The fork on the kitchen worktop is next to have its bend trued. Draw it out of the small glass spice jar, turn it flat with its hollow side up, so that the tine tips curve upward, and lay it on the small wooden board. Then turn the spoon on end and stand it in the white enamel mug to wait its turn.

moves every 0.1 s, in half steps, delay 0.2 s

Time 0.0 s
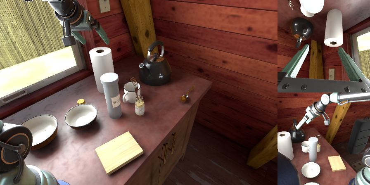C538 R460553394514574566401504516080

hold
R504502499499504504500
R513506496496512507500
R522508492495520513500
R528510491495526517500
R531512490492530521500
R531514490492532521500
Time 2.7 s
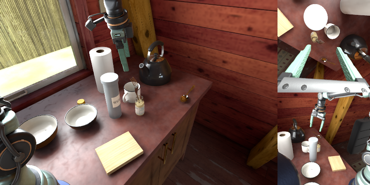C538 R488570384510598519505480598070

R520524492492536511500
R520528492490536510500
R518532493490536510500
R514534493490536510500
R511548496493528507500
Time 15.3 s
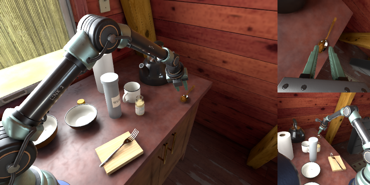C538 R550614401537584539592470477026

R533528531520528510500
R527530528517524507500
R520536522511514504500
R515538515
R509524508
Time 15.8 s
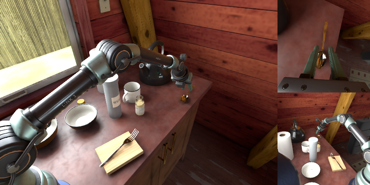C538 R558620410541581543585484449026

hold
R500500500
hold
R500502500
R505510505502504502500
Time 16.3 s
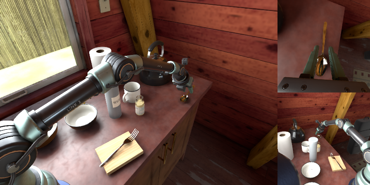C538 R560626412542580544583486447026

R508522512503508505500
R508524512
R506516509502502500500
R503508505
hold
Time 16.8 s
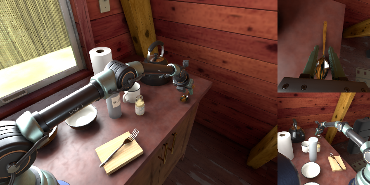C538 R562629413541580543582488444026

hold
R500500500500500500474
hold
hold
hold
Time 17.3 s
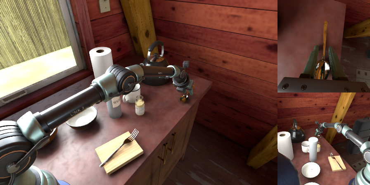C538 R562630414542580544582488444026

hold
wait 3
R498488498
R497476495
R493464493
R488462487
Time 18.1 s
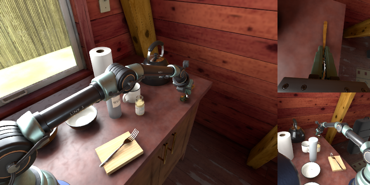C538 R562629414542580544582488444005

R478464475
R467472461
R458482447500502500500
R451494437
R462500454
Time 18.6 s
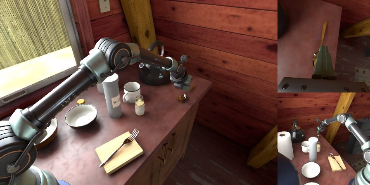C538 R556620407542579544582488444000

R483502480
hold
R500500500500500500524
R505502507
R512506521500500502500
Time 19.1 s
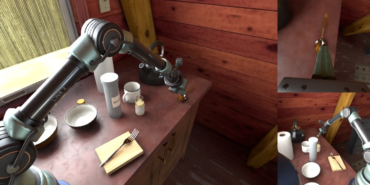C538 R550619400542579544581488443000

R520514534497498504500
R526516542497498504500
R528522544497498504500
R528526544
R524530535498498502500
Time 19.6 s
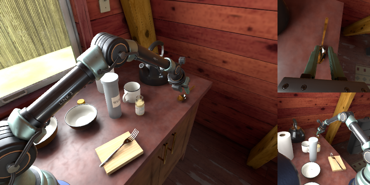C538 R555622407540581543582489444024

R518530524
R511526514
R508520510
R505512505
hold
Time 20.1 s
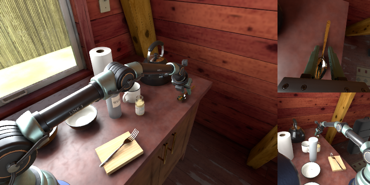C538 R560630414539582542583489445024

hold
R500500500500500500476
hold
hold
hold
hold
